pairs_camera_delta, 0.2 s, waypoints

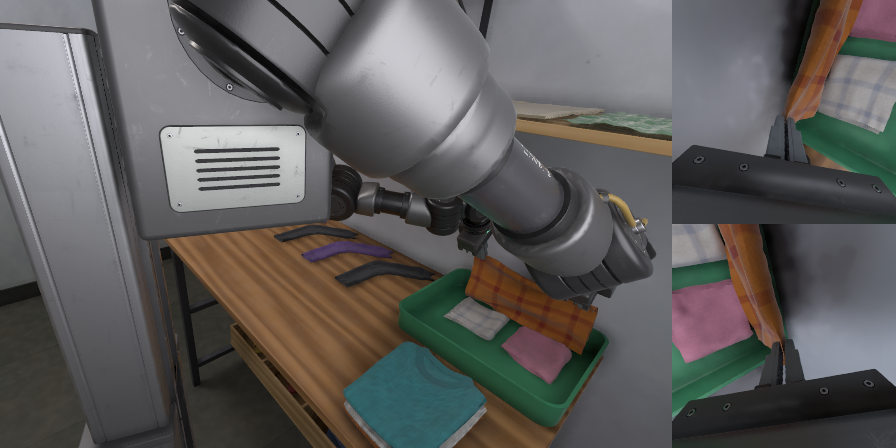R 535 168 762, 41 64 65, 65 -70 29, 6. L 381 77 925, 38 62 69, -65 71 -28, 2. Base. Camera 585, 5 -91 -41

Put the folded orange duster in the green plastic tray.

R: position x=-8 y=+30 z=+8 rotation rx=+0.0 ry=+0.0 rz=-0.1 grip=+2 | L: position x=-7 y=+34 z=+11 rotation rx=+0.0 ry=+0.0 rz=-0.1 grip=-2 | base forward=+0 left=+0 turn_left=+0.1
